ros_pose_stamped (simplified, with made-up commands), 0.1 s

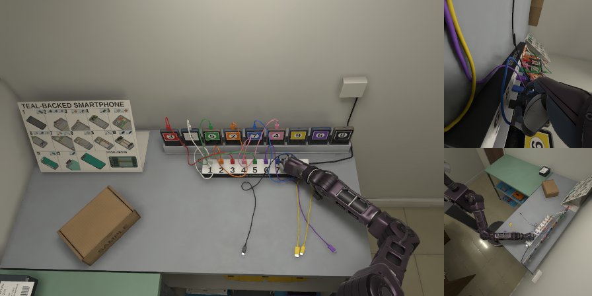R 69 -704 55, -11 -85 -51, 97 -22 14, 2, tips 12 32 89, 15 56 93, 6 37 53, -8 36 47, -18 35 43. Base. Camera 324 -77 1240, -1 -52 -85, -98 15 -8
pose: {position: {x: 0.0688, y: -0.7039, z: 0.0553}, orientation: {x: 0.700, y: 0.517, z: -0.342, w: 0.354}}
gripper: {position: 0.0022}
thumb: {thumb_x: 0.0119, thumb_y: 0.0317, thumb_z: 0.0888}
index: {index_x: 0.0146, index_y: 0.0556, index_z: 0.0925}
middle: {middle_x: 0.0056, middle_y: 0.0374, middle_z: 0.0526}
ring: {ring_x: -0.0082, ring_y: 0.0364, ring_z: 0.0473}
little: {little_x: -0.0183, little_y: 0.0346, little_z: 0.0428}
base: {forward: 0.0000, left: 0.0000, turn_left: 0.000}

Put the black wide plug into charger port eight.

pose: {position: {x: 0.0685, y: -0.7052, z: 0.0495}, orientation: {x: 0.685, y: 0.538, z: -0.331, w: 0.364}}
gripper: {position: 0.0000}
thumb: {thumb_x: 0.0202, thumb_y: 0.0572, thumb_z: 0.0660}
index: {index_x: 0.0233, index_y: 0.0216, index_z: 0.0631}
middle: {middle_x: 0.0056, middle_y: 0.0374, middle_z: 0.0525}
ring: {ring_x: -0.0082, ring_y: 0.0365, ring_z: 0.0471}
little: {little_x: -0.0181, little_y: 0.0346, little_z: 0.0428}
base: {forward: 0.0001, left: -0.0001, turn_left: 0.000}
